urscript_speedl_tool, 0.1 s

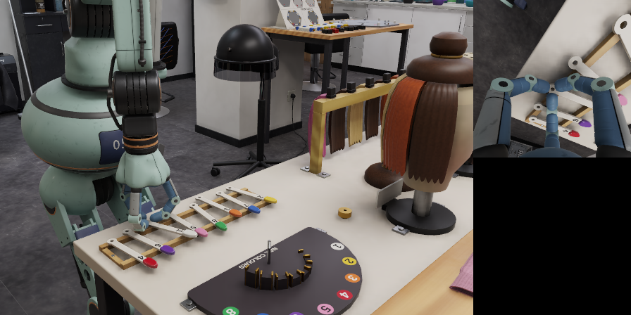R -164 439 778, 0 100 0, 78 0 -63, 11, tips 0 -13 131, 13 6 132, -13 7 132. Base. Camera 448, 0 36 93, 100 -1 0

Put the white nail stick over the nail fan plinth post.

speedl(in_tool([-0.003, 0.008, -0.044, 0.00, 0.00, 0.00]), a=5)
rq_move(255)
set_thumb([0.000, -0.006, 0.014])
set_index([0.000, 0.000, 0.000])
set_middle([0.000, 0.000, 0.000])
set_base([0.000, 0.000, 0.00])
